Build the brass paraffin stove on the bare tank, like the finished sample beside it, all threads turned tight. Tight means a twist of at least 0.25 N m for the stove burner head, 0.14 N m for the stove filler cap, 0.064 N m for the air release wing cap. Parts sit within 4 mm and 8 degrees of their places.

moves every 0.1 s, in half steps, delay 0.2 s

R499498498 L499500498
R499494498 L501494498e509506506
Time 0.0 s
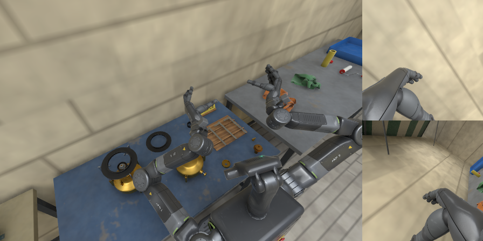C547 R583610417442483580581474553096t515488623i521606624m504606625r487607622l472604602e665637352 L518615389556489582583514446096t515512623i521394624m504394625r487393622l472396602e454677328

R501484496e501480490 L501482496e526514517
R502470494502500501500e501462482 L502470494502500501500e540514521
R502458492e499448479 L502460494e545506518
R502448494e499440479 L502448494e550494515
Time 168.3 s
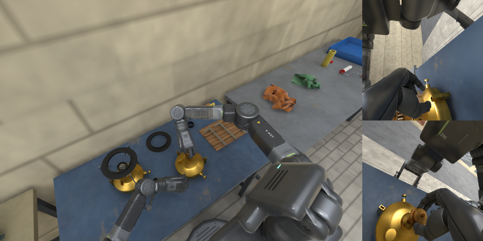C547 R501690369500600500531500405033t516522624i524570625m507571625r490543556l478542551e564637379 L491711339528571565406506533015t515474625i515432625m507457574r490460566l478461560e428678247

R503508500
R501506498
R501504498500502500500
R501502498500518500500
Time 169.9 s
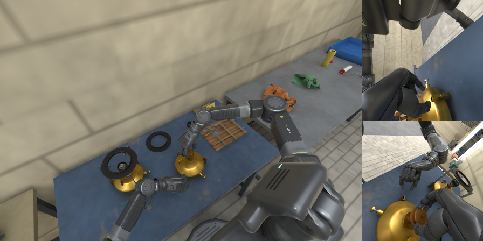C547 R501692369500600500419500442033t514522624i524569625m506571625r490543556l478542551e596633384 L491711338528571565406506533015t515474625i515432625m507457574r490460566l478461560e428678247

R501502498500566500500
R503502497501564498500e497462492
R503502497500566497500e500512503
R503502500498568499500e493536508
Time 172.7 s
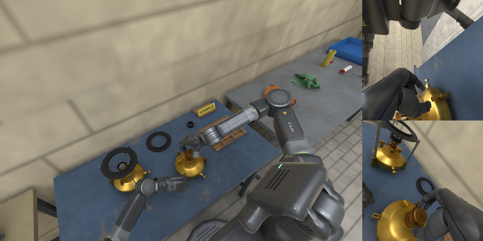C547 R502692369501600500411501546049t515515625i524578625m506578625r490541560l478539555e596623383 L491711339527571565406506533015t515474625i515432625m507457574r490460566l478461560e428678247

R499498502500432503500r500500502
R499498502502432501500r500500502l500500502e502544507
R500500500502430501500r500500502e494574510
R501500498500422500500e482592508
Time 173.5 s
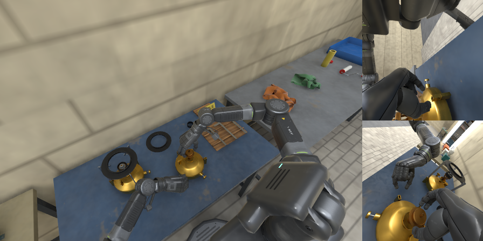C547 R501692369501600500418501443049t515515625i524579625m506579625r490541566l478540559e596640384 L491711339527571565406506533015t515474625i515432625m507457574r490460566l478461560e428677247

R500500497500392500500e398506483
R500502497500400500500t500506500i500494500m500495500
R501502498503416500500t500511500i500490500m500490500
R503502500503444500500t500505499i499498500m500498500r500500499e449492485
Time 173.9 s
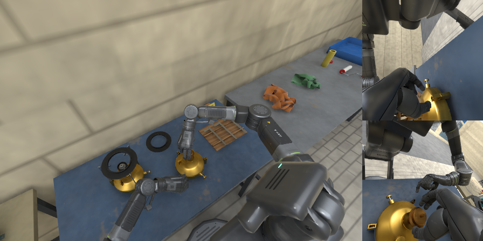C547 R501692369500600499480499402049t515515625i524579625m506579625r490541566l478540559e578644382 L491711339527571565406506533015t515474625i515432625m507457574r490460566l478461560e428677247

R502500501503472500500t500499500i500499500m500499500r500499500
Rt499500500i500499500m500499500
R501500498t499505499i500496499m500496499
R501498498501512498500t500510498i499494499m500495499r500500497l501500498
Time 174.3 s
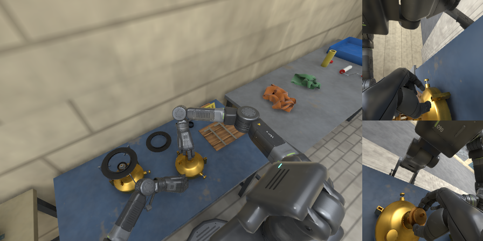C547 R501692369500600500523500403039t516519624i524573625m506574625r490540566l478540559e566643379 L491711339528571565406506533015t515474625i515432625m507457574r490460566l478461560e428677247

R503498500500532500500t501513498i499494499m500493498
R502498501500554500500t501512498r500500497l501500497
R502500501500574500500r500500497e568498520
R503500500500584500500t502511498r500500497l501500498
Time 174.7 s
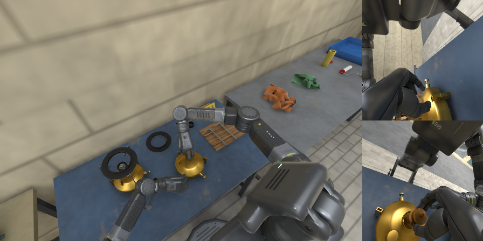C547 R501692369500600500514500401036t515521624i524571625m506573625r490540564l479540558e568644380 L491711339528570565406506533015t515474625i515432625m507457574r490460566l478461560e428677247

R503500500502588501500r500500497l500500498
R503500500502588501500
R503500500500586500500r500501497l500500498e577484506
R503500500500588500500
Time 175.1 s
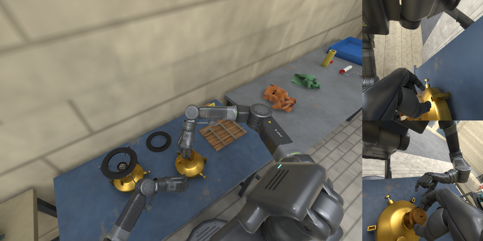C547 R501692369501600500459501409036t514521624i524571625m506573625r490540561l479540555e583644383 L491711339527571565406506533015t515474625i515432625m507457574r490460566l478461560e428678247

R503500500500588500500r500501498l500501498
R503500500502586501500
R503500500500580500500t503511498r500501498l500501498
R504500498500576500500
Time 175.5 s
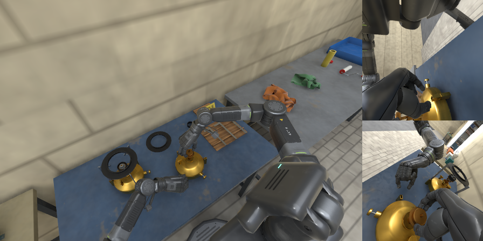C547 R501692369501600500413500451036t514521624i524571625m506574625r490540558l479540553e597640384 L491711339527571565406506533015t515474625i515432625m507457574r490460566l478461560e428678247

R504500498500578500500
R503500497501580498500r499502499l500501499
R501500498501584498500
R501500498501586498500
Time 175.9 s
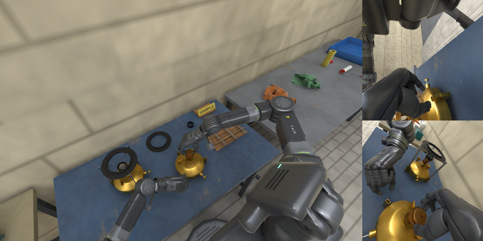C547 R501692369500600499400500504036t514521624i524571625m506574626r491541556l478541551e602634384 L491711339528571565406506533015t515474625i515432625m507457574r490460566l478461560e428678247

R500500497501586498500
R500500497501588498500
R500500497501588498500
R500500497501586498500e419498493
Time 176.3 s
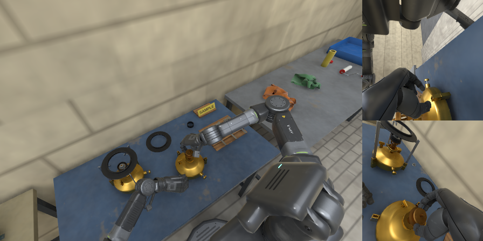C547 R502692369500600499425500566036t515521624i524571625m506574625r490543556l478542551e591634384 L491711339527571565406506533015t515474625i515432625m507457574r490460566l478461560e428678247

R500500497501574498500
R500500497501558498500
R500498497501534498500
hold
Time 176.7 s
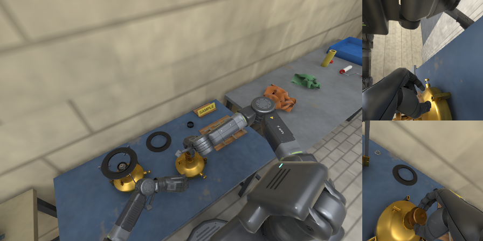C547 R502692369499600500471500596036t514521624i524571625m506574625r490543556l478542551e577634382 L491711339527570565406506533015t515474625i515432625m507457574r490460566l478461560e428677247

hold
hold
R501498498t503508498i500496499m500494498
Rt501503500i500499500m500498500
R500496497t500499500i500501500m500501500
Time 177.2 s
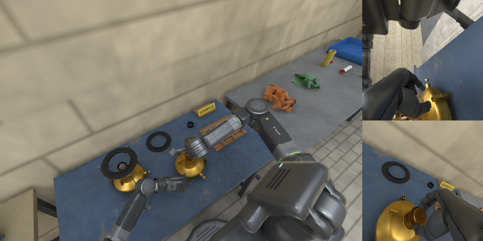C547 R502692369500600500481500598036t515521624i524571625m506574626r490543556l478542551e575635382 L491711339527571565406506533015t515474625i515432625m507457574r490460566l478461560e428677247

R500496497500496500500t500499500m500502500
R501496498500476500500t500498500i500502500m500502500
R503498500500448500500t500497500i500502500m500503500
R503500500498420499500t500495500i500505500m500504500r500499501l500499501e577494512 Le499500502
R502500501498402499500i500505500m500503500r500499502
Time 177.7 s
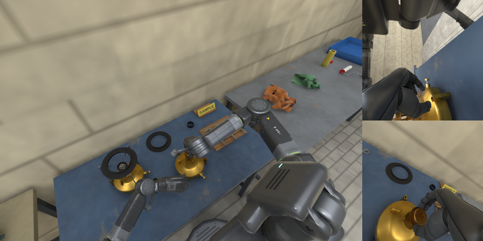C547 R501692369500600500464500593041t514519624i524573625m506576626r490543556l478542551e580634383 L491711338528570565406506533015t515474625i515432625m507457574r490460566l478461560e428677246

R502498501499396502500r500498506l500499504
R503496500500396503500r500499505l501497505e579494500 Le499500502
R501498498500404503500l501498506e556482496
R500498500499416502500r500498503l501499504
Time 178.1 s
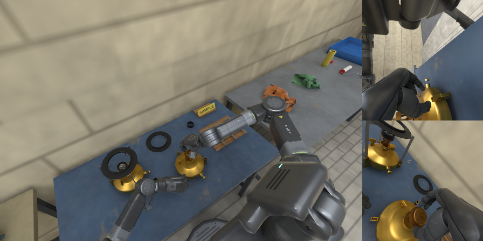C547 R501692369501600500416501555048t514515624i524578625m506579626r490541559l478541553e593634384 L491711339527571565406506533015t515474625i515432625m507457574r490460566l478461560e428677247

R499498502499422502500r500499503l500501503
R499500502499424502500r500499503l501500502
R499498502500424503500
R500498500500422500500r500501502e479550503
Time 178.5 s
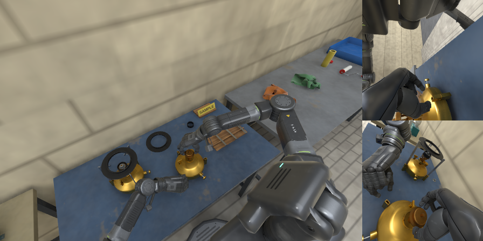C547 R501692369501600500400501497049t514515624i524578625m506579626r490539564l478539558e601632384 L491711338527571565406506533015t515474625i515432625m507457574r490460566l478461560e428676247

R501500498500416500500
R500500497500408500500
R500500497500400500500
R500500497500394500500
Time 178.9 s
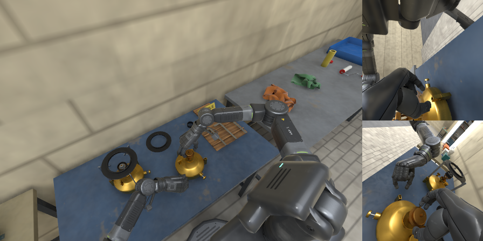C547 R501692369501600500418500443049t514515624i524578625m506579626r490540566l479539559e598640384 L491711339527571565406506533015t515474625i515432625m507457574r490460566l478461560e428677247

R500500497500392500500e401506488
R500500497502392501500t501502500i500498500m500497500
R501502498502406501500t501508500i500495500m500494500
R500500500500424500500t500510500
